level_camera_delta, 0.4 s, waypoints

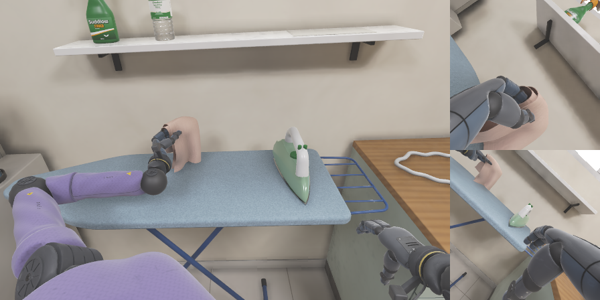R 297 491 367, -3 92 38, -7 -38 92, 83, tips 17 -11 104, 26 92 106, 7 92 106. L -177 380 752, 63 -18 76, 76 -6 -64, 0, tips 17 -32 107, 26 -47 108, 7 -47 108. Camera 1420, -2 51 86, 100 5 0

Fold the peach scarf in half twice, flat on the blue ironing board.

R500500500500500500500t500500500i500500500m500500500 L517518476485505481499t505461477i500527481m500517490
